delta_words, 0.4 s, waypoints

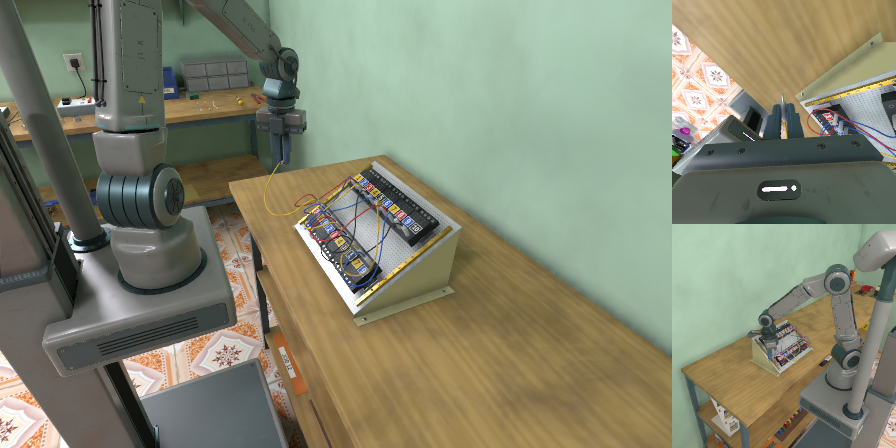R -127 394 901, -1 100 -5, 98 0 -18, 8. Base. Camera 564, 1 55 84, 100 -1 0

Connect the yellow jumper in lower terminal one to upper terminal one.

R right 51 up 46 near 36 tipnear 15 cw 26 tipleft 6 close 8 B500500500
